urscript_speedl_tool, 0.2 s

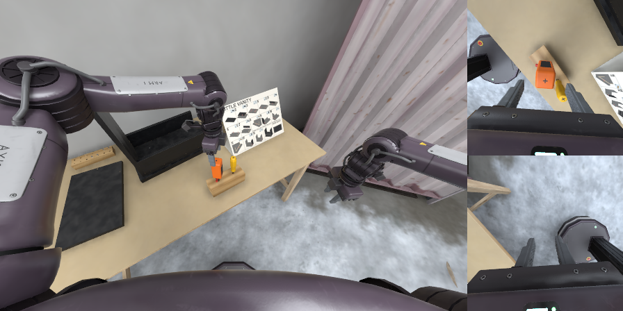R 378 568 270, 0 100 0, 9 0 -100, 36. L -74 481 402, -1 100 -1, 17 1 98, 75. Base. Head 0 50. Camera 1503, 0 77 64, 100 0 0

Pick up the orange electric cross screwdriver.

speedl(in_tool([0.000, 0.000, 0.000, 0.00, 0.00, 0.00]), a=5) # right
rq_move(172) # right
speedl(in_tool([0.001, 0.000, 0.000, 0.01, 0.01, -0.03]), a=5) # left
rq_move(81) # left
set_base([0.000, 0.000, 0.00])
set_head([0.00, 0.00])
